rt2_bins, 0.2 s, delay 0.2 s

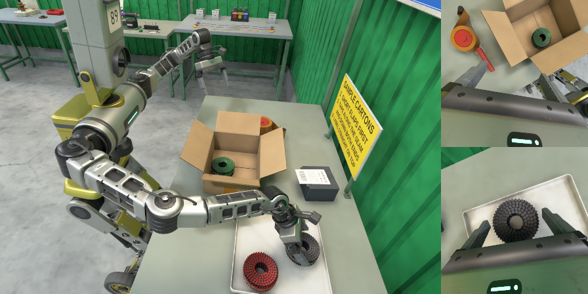R 712 -241 49, 57 -7 -82, -12 -99 1, 110. L 356 299 273, 34 -28 -90, -65 -76 0, 110. Base. Camera 495 -676 753, -9 77 -63, 99 13 2

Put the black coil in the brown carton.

0 128 128 126 128 128 128 0 128 128 128 128 128 128 0 128 128 128
